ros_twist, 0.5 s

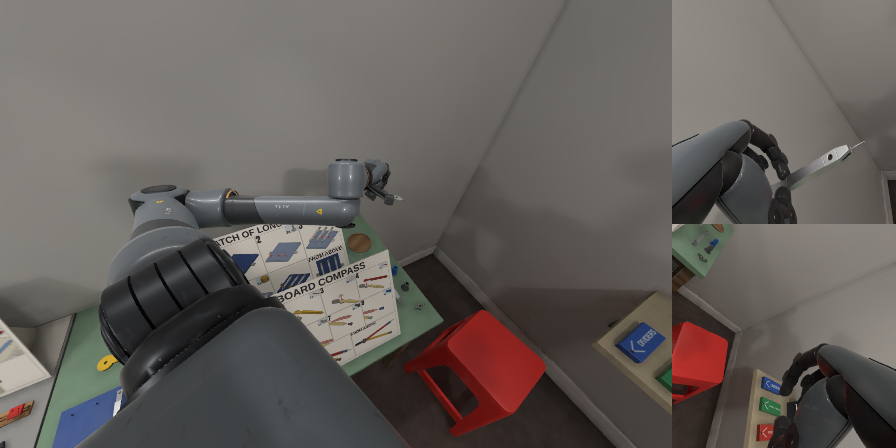R 430 -505 343, 35 -27 -90, 73 68 7, 11, tips 18 27 108, 26 65 109, 6 44 74, -13 40 66. L 548 331 357, 37 7 -93, -88 -28 -37, 0, tips 17 -33 108, 25 -55 109, 6 -45 63, -14 -43 56. Base. Head 45 47. Camera 105 56 759, 48 48 -73, 71 -71 0

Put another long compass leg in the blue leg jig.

right_twist: {linear: {x: 0.000, y: 0.000, z: 0.000}, angular: {x: 0.00, y: 0.00, z: 0.00}}
right_gripper: {position: 0.011}
right_thumb: {thumb_x: 0.000, thumb_y: 0.000, thumb_z: 0.000}
right_index: {index_x: 0.000, index_y: 0.000, index_z: 0.000}
right_middle: {middle_x: 0.000, middle_y: 0.000, middle_z: 0.000}
right_ring: {ring_x: 0.000, ring_y: 0.000, ring_z: 0.000}
left_twist: {linear: {x: -0.002, y: -0.005, z: -0.008}, angular: {x: 0.05, y: -0.03, z: -0.03}}
left_gripper: {position: 0.000}
left_thumb: {thumb_x: 0.000, thumb_y: 0.000, thumb_z: 0.000}
left_index: {index_x: 0.000, index_y: 0.000, index_z: 0.000}
left_middle: {middle_x: 0.000, middle_y: 0.000, middle_z: 0.000}
left_ring: {ring_x: 0.000, ring_y: 0.000, ring_z: 0.000}
cmd_vel: {linear: {x: 0.000, y: 0.000}, angular: {z: 0.000}}
head: {pan: 0.00, tilt: 0.00}
